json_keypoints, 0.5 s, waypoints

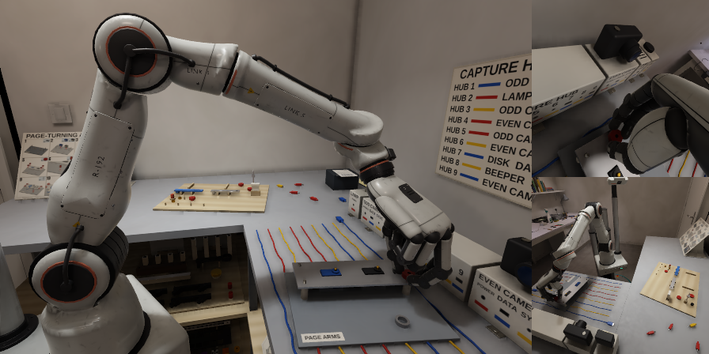R 498 -415 62, 2 2 -100, -19 -98 -3, 13, tips 21 49 175, 35 85 177, 8 82 176, -14 61 80, -31 59 72. Base. Camera -17 -500 380, 71 65 -27, 67 -74 0
{"arm": {"points": [495.2, -417.3, 181.5, 501.1, -398.4, 62.0, 494.6, -430.8, 61.1], "thumb": [20.9, 48.8, 175.5], "index": [34.7, 84.8, 177.3], "middle": [8.1, 81.7, 175.7], "ring": [-14.2, 61.2, 79.6], "little": [-31.2, 58.9, 72.0]}, "base": [0.0, 0.0, 0.000]}

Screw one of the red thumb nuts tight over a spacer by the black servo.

{"arm": {"points": [496.0, -417.4, 180.7, 500.6, -406.0, 60.9, 494.2, -425.0, 60.5], "thumb": [24.6, 61.1, 171.3], "index": [33.1, 78.3, 175.3], "middle": [8.1, 78.1, 174.2], "ring": [-14.4, 61.6, 79.3], "little": [-30.5, 58.5, 72.5]}, "base": [0.2, 0.0, 0.000]}
